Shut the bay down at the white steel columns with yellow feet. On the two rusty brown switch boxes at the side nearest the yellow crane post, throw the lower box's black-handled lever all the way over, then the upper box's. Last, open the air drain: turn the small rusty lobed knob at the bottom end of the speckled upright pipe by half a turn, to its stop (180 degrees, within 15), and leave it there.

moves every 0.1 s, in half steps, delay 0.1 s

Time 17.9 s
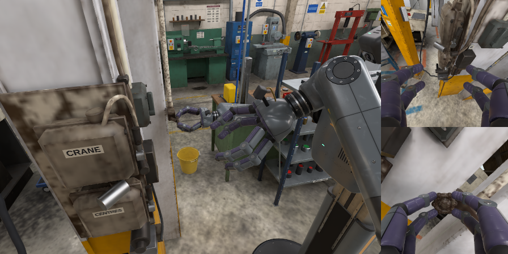C532 R478631477402500481487426566031t522475675i522525676m478525675r478474675e643645521 L515578352418557504497488599094t522556676i522443676m478444676r478556676e592608270

R500500502532500504500
R500502500516500501500
hold
hold
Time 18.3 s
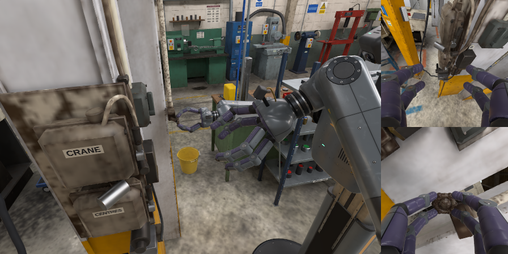C532 R478631477402500481491411545031t522476675i522526676m478524675r478474676e643641524 L515578351418557504497488599094t522556676i522443676m478444676r478556676e592608270

R500500502498500500500t500504499i500491498m500492498r500509498
R500500500494500499500t500499500i500499500m500499500r500501500
Rt500499500i500502500m500501500r500499500
R502502502t500498500i500503500m500502500r500497500
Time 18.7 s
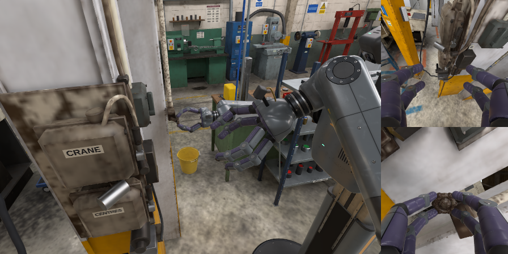C532 R478631477402501481490412547033t522474675i522526676m478525676r478473676e643641524 L515578352418557504497488599094t522556676i522443676m478444676r478556676e592608270

R511500504t500497500i500504500m500503500r500496500
R524500505t500492500i500508500m500508500r500492500
R541502508t500484500i500515500m500516500r500485500
R557508513498500502500t500482501i500517500m500519500r500483500
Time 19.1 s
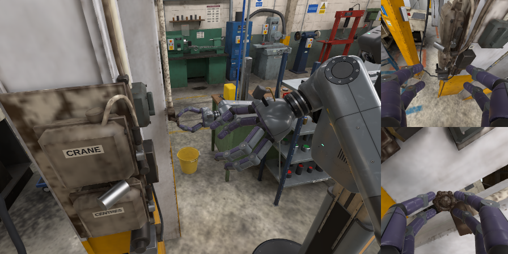C532 R480631478402501481490412547043t522470675i522531676m478530676r478469676e646639524 L515578352418557504497488599094t522556676i522443676m478444676r478556676e592608270

R563516520490500500500
R560522526482500497500t500494500
R548524526482500497500
R531520518486500499500
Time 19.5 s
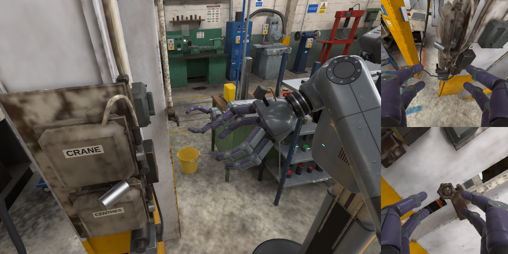C532 R493635483402501481489416553076t522452676i522547676m478548676r478453676e660628525 L515578352418557504497488599094t522556676i522443676m478444676r478556676e592608270

R518518512488500500500e521486496
R515516509490500498500e521504488
R514516511490500498500e521506486
R516516513490502498500e521504488
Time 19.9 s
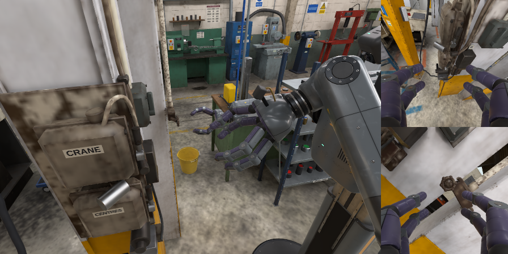C532 R499639486402500480488422561077t522452676i522548676m478548676r478452676e666623525 L515578352418557504497488599094t522556676i522443676m478444676r478556676e592608270

R515516515492502498500e521506488
R515524519490500498500e521506486
R513524519490500498500
R508516510
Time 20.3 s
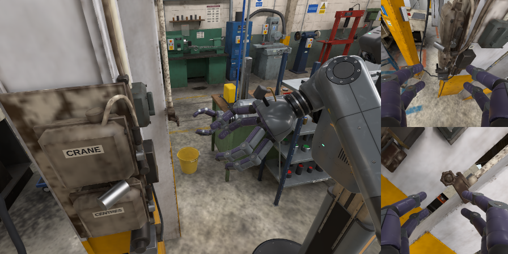C532 R502643489402499481488426566077t522452676i522548676m478548676r478452676e670624522 L515578352418557504497488599094t522556676i522443676m478444676r478556676e592608270

hold
R500500498
hold
hold
hold
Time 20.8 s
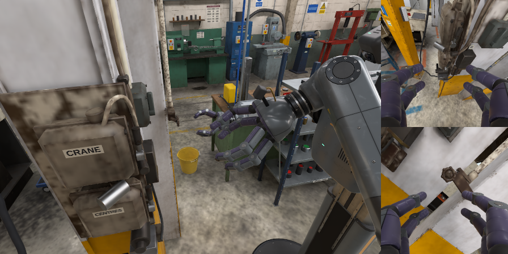C532 R503645491402500481487428568077t522452676i522548676m478548676r478452676e671624521 L515578352418557504497488599094t522556676i522443676m478444676r478556676e592608270

hold
hold
R500500500
hold
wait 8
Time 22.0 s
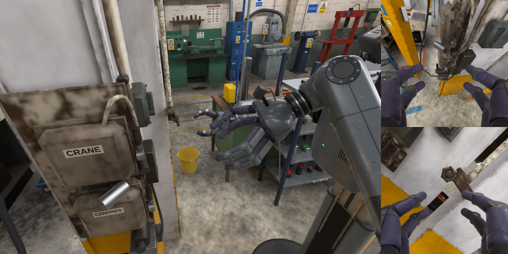C532 R503645491402500481487428568077t522452676i522548676m478548676r478452676e671624521 L515578352418557504497488599094t522556676i522443676m478444676r478556676e592608270

done
